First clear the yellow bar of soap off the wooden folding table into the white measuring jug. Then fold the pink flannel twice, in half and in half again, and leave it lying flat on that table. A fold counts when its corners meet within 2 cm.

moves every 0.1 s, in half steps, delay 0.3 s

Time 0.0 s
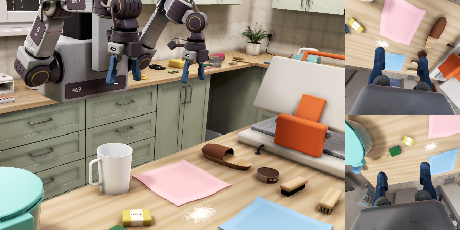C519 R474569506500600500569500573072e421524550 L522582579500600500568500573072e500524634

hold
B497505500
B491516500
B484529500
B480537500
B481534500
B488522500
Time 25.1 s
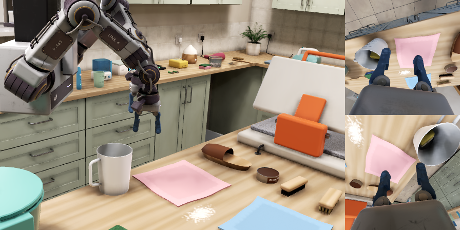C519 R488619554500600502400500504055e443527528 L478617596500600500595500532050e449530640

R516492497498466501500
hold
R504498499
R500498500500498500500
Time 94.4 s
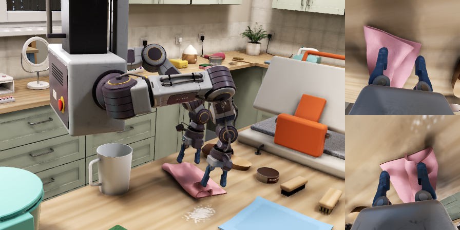C519 R544663558487599494409485460060e536568521 L524663603486599494590515540059e487570618

R480464489509500487500 L481464487
hold
hold
hold
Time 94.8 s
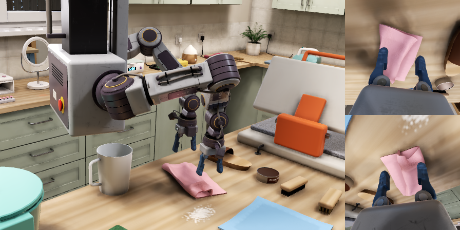C519 R539652555498600502409499459060e535559510 L519652600499600502591500541059e483557622

hold
R506514492498502501492
R512528486498502499484
R519538480498504499500
R521542479498504499481
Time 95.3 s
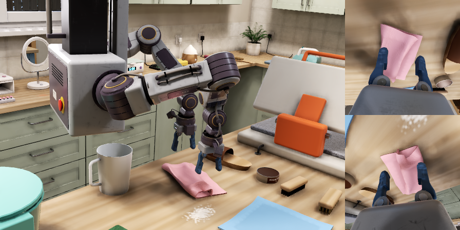C519 R539651555499600502409500459060e535559510 L519652600499600502591500541059e482556622

R521542479498504499500
R519540480498504499500
R512530486
hold
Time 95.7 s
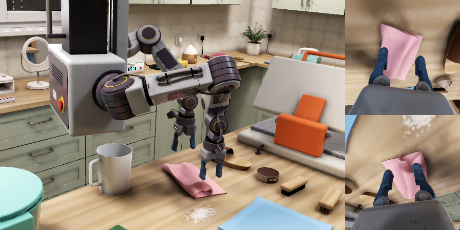C519 R542657552499600501408500461036e537562510 L519652599499600502591500541059e482556622

hold
hold
hold
R501504498514500504496
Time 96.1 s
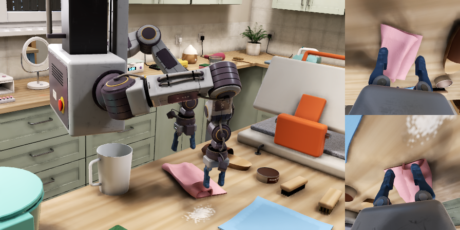C519 R544662550500600500407500463036e537565510 L519652599499600502591500541059e482556622

R501508498526500511493
R501512496538500516500
R501512496543500518489
R499512498545500518500e496536411
R499514498543502516488e493540421
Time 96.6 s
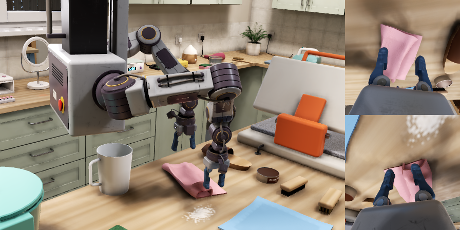C519 R544662550498600505407500463036e537565506 L519652600499600502591500541059e482556622

R500520500535502512500e493538437
R501526502526500509500e496536466
R499532504e500532487
R498536507507500502500
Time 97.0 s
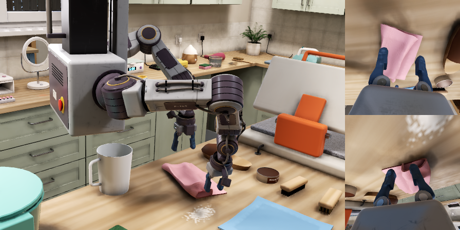C519 R544664549488595528407500463027e537570493 L519652599499600502591500541059e482556622

R497528505
hold
hold
hold
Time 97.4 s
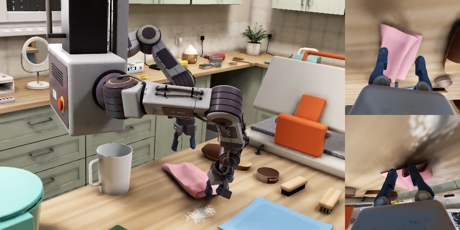C519 R543670550484591539407500463024e537577489 L519652599499600502591500541059e483556622

hold
R499500502500500500492
R499500502500500500476
hold
R500500500
hold
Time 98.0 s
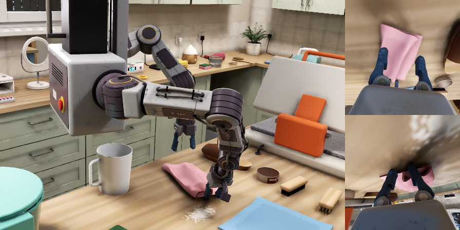C519 R543671550485591539407500463024e537577490 L519652599499600502591500541059e483556622

R500500500
hold
R502498499501500498500
R504490501503498489500
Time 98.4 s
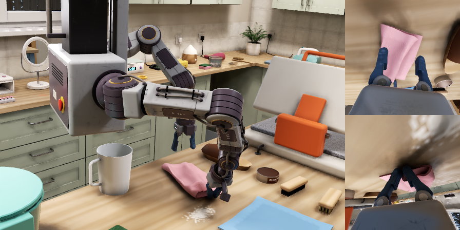C519 R543671551484591539407500463003e537577490 L519652599499600502591500541059e483556622

R507482502506496477500
R509474503508496470500
R509470503508496466500
R511468503510496464500
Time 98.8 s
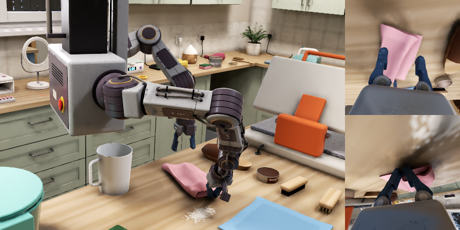C519 R543671551486591539407502463002e537577489 L519652600499600502591500541059e483556622

R510470505508496464500
R507478504507496475500
hold
hold
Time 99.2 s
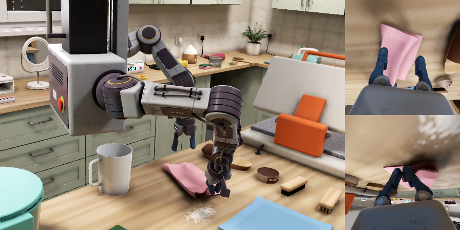C519 R545666551501590543410520461002e536574485 L519652599499600502591500541059e483556622

hold
hold
hold
hold
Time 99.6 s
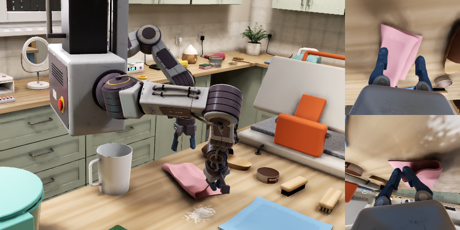C519 R546664552510588546413530460002e535573483 L519652599499600502591500541059e483556622

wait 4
R510502505504500484500
R521504513509498468500
R526504517512496457500
R529504520515496452500e499534490
R531502520514496450500e498540492 Le500500500
R532502522516498449500
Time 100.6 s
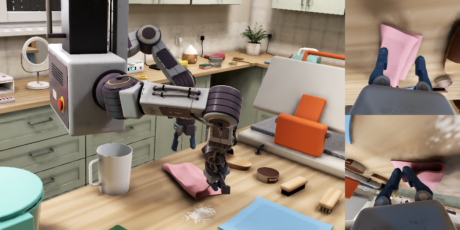C519 R548664553520585549418542460002e535575482 L519652599499600502591500541059e483556622

R532502522516498449500
R531502518515498452500
R522500512510498465500
hold
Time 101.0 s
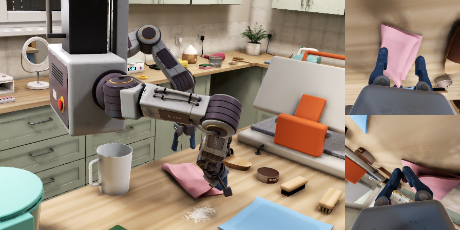C519 R553665557540572556434565463002e535581482 L519652599499600502591500541059e483556622

R505498503503500491500
hold
hold
R500500500
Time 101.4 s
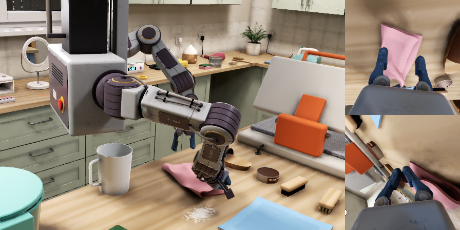C519 R556665558550563559444576466002e535585483 L519652599499600502591500541059e483556622

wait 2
R498508499502502493500e505506515
R497514497505506488500e505518524
R494520495505510484500e507528536
R494520494505512484500e506530540
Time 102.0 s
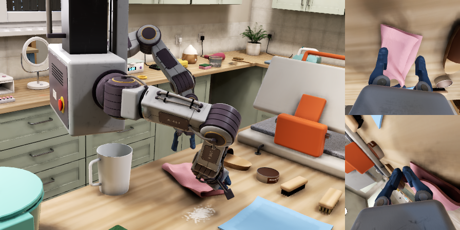C519 R556665558551562560445577466002e535586483 L519652599499600502591500541059e483556622

R494516494e505524536
hold
R499504498501502498500
hold
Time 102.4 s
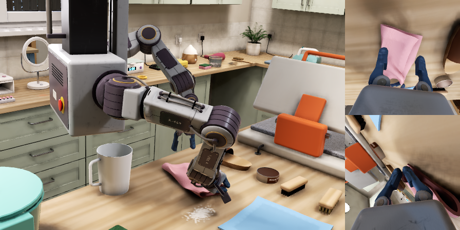C519 R555667558557557559450581470002e536589488 L519652599499600502591500541059e482556622

hold
hold
L517514507500498500500
Re503496510 L534530517498496501500
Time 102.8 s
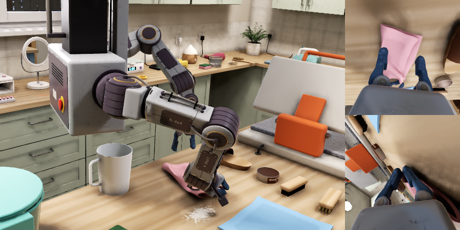C519 R555668557560555558451583472002e536590490 L519652599499600502591500541059e483556622

L547544523498494499500
Re506492519 L552548526498494499500
L552550526499492498500
R500500500e505492522 L552550526499494498500
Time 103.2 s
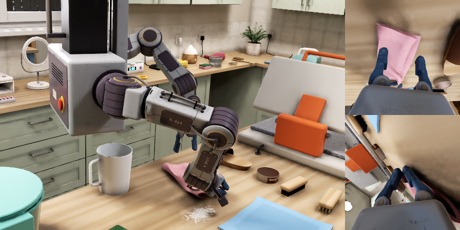C519 R555669557560555558451583472002e536590491 L522654601499600502591501542059e483558621

R500502500e505492522 L546548521499494498500
Re505492522 L537546518499496496500
R500504500 L524546511
R500504500e503496518 L512542507499498498500
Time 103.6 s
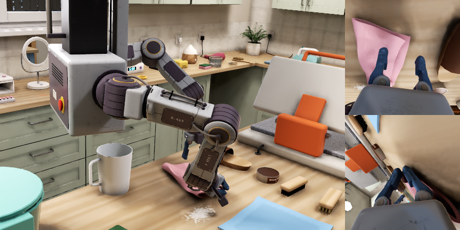C519 R555668557560555558451583472002e537589493 L530662605499600501589501545059e486567619

Re503498516 L505530503
hold
hold
L500502500
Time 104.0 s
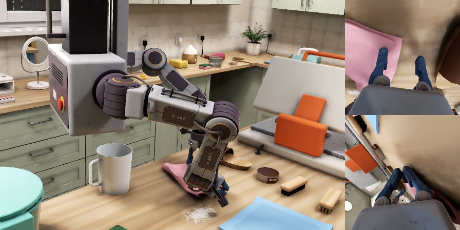C519 R555669557560555558451583472002e538588496 L534669607500600500588500547059e488576616

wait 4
R499504502
R497506505e501504516
R497506505e501502516
hold
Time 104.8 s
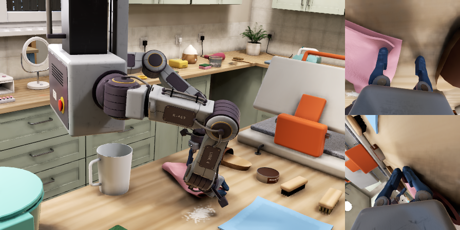C519 R555669557560555558451583472002e538588497 L534671607500600500588500547060e488577616

hold
hold
L497502503
L496500507
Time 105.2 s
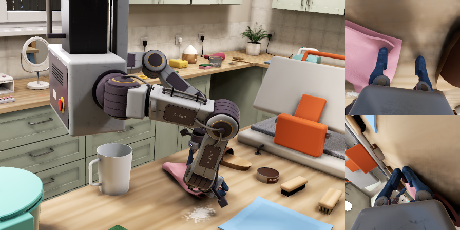C519 R555670558560555558451583472002e538588499 L534671607500600500588500547060e488577615

L495500510
L493500512
L493500512
L491500513
L495500510
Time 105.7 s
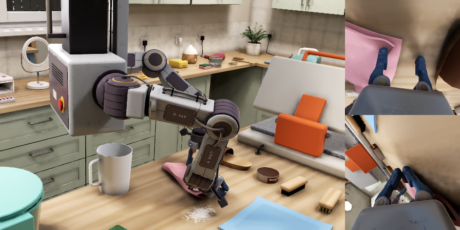C519 R555670558560555558451583472002e538588499 L534671608500600500588500547060e488577617

hold
hold
L499502502
hold
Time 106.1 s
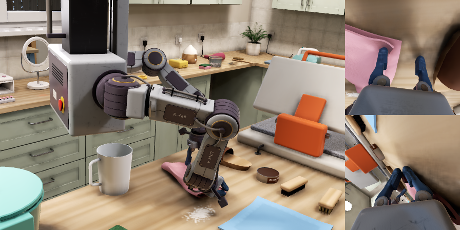C519 R555670558560555558451583472002e538588499 L533670609500600500588500547060e487576618

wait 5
L498500501
L498498501
hold
L500498500
hold
L500498500
hold
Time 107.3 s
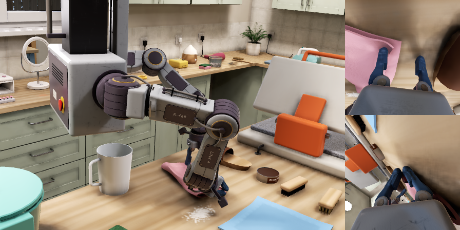C519 R555670558560555558451583472002e538588499 L533670610500600500588500547059e487576618

L498494501
L498490501
hold
hold
hold
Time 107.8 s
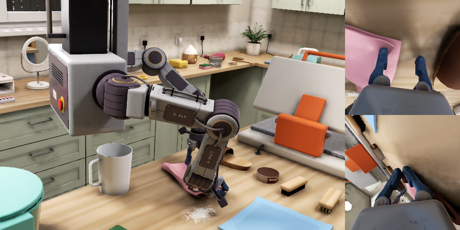C519 R555670558560555558451583472002e538588499 L533670610500600500588500547059e487576618

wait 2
L500502500
L500506500
L500510500
L500512500
hold
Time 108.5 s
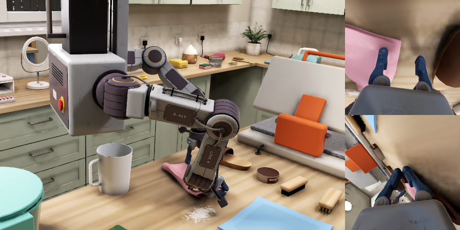C519 R555670558560555558451583472002e538588499 L533669610500600500588500547059e487575618

L498506501
L497502505
L494502508
L493500512
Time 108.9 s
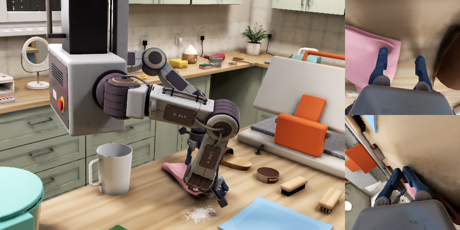C519 R555670558560555558451583472002e538588499 L533670610500600500588500547059e487576618

L491500513
L492500515
L491502513
L495502510
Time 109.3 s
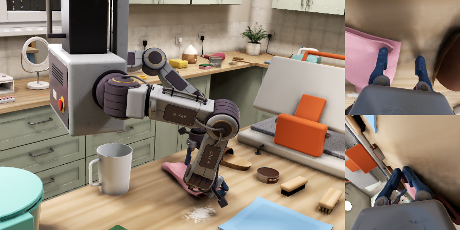C519 R555670558560555558451583472002e538588499 L533670610500600500588500547059e487576619

hold
L499500502
hold
hold
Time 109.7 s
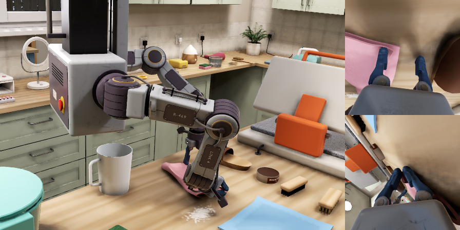C519 R555670558560555558451583472002e538588499 L531671612500600500588500547059e487575621

hold
hold
L498498501
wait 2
L501498502
L501494502
L500488500
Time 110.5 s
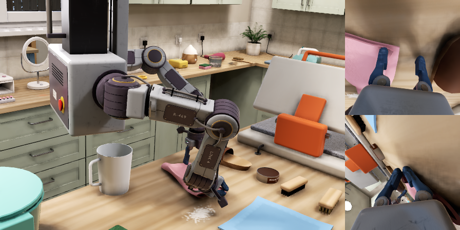C519 R555670558560555558451583472002e538588499 L531670613500600500588500547059e487575621

hold
hold
L498498501
hold
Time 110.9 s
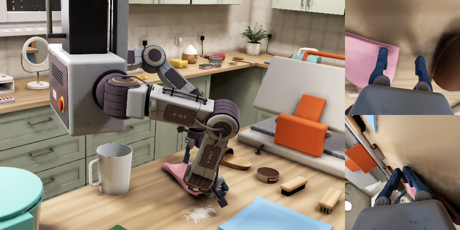C519 R555670558560555558451583472002e538588499 L531669613500600500588500547059e487574621

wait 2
R498500501 L500480500
R498496501500500500510e502490514 L498462499
R501494502500500500506e503486516 L494448494
R502494501500500500509e503488522 L487448485
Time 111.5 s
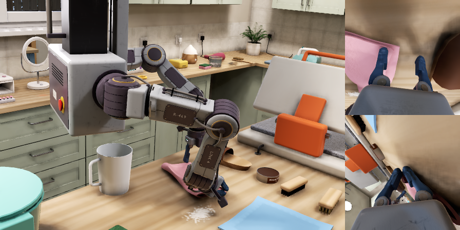C519 R555670558560555558451583472002e538588499 L531668613500600500588500547059e486573621

R502494501e502486520 L477454473
R502494501500500500511e501486518 L471460465e488462510
R503494503e502488520 L465464461
R504496499500500500504e501488518 L464466459
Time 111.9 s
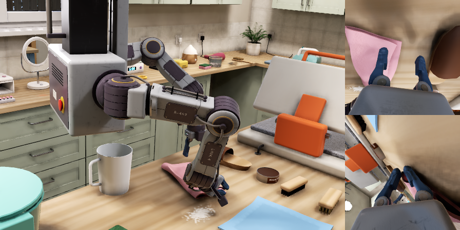C519 R555669558560555558451583472008e538585502 L530660611500600500588500547059e485565622

R507496489e501488510 L464466459
R513496479498500501503e501484504 L467466460
R515494473497502503500 L477476472
R516490470492502509508 L487488483
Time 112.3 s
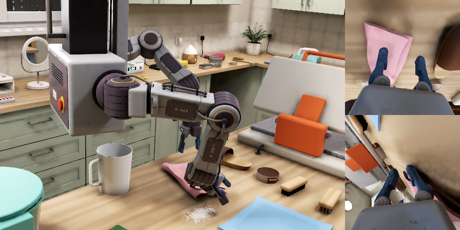C519 R555668558560555558451583472018e539583505 L524654604500600500588500547059e483560624

R511482476486504517500
R509474481481506527512
R501468489476510532500
R496464493472510538510
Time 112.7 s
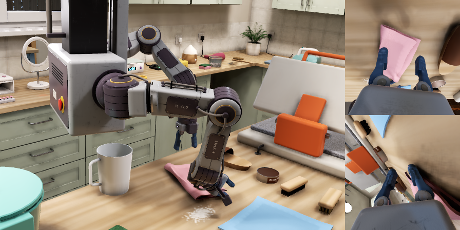C519 R557667554559557557449581471027e539580504 L521651601500600500588500547059e482557624

R491464497470510538500
R485466500468510539506
R478470509466508540500
R469474516465508538505
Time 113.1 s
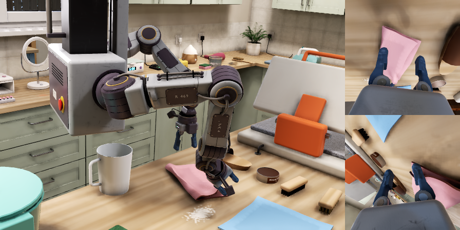C519 R557662552549573547435567464042e538566502 L521651601500600500588500547059e482557623

R463476522465506538500
R459478525465506538505
R456478528466504540500e478476557
R454478529466504540505e479484554
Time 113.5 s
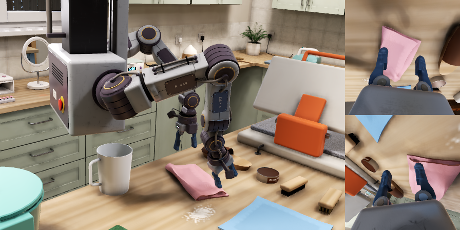C519 R554657554534589531421545457051e534554509 L521651601500600500588500547059e482557623

R452476529466502540500
R454476529467502537500
R467482521477502528500
hold
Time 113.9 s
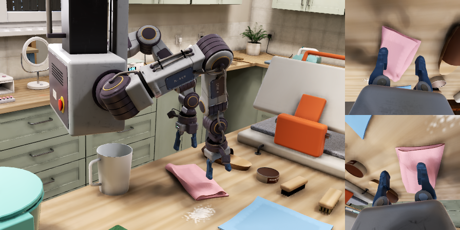C519 R547654558515598513414519453060e530549518 L521651601500600500588500547059e482557623

R491498505
hold
hold
hold
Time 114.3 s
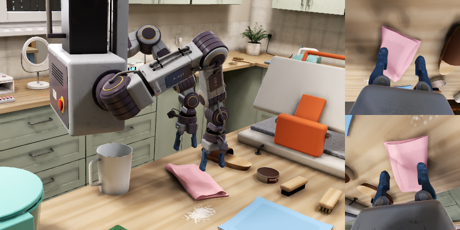C519 R542651561500600500412500453060e528548525 L521651601500600500588500547059e482557623

R505504538507510502500 L526502511493512496500
R511506576514522506500 L551506524484522495500
R514508609521532508500 L573508534477532492500
R513510619526536509500 L581508538474534491500
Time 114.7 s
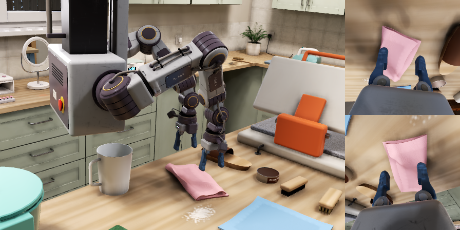C519 R542651561500600500412500453060e528549525 L521651601500600500588500547059e482557623

R514510621528536508500 L582510536474536489500
R512510615525534507500 L578508537476534489500
R511506584518524505500 L558506526483526491500
R506502548511514503500
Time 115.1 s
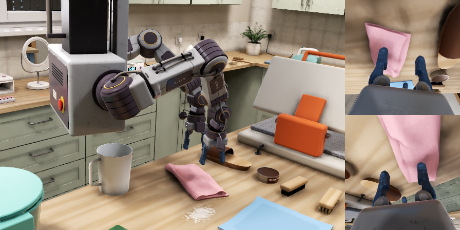C519 R544653579496599513404500471060e529556531 L534653606502599486596502529059e483563625

hold
hold
L501500502
hold
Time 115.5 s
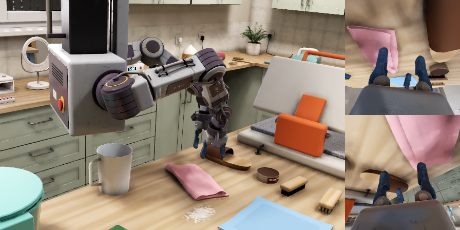C519 R545653590496598521402500481060e529561534 L541653609504597478598500518059e485567625

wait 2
B500503496
B500507489
B499513480
B499518472
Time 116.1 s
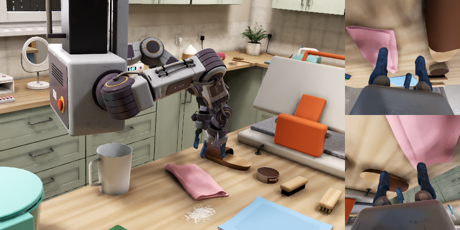C519 R546653590496597522402500482060e529561534 L541653610504597478598500518059e485568625

R498502501 B499524464
B500529457
B500533450
B500537443
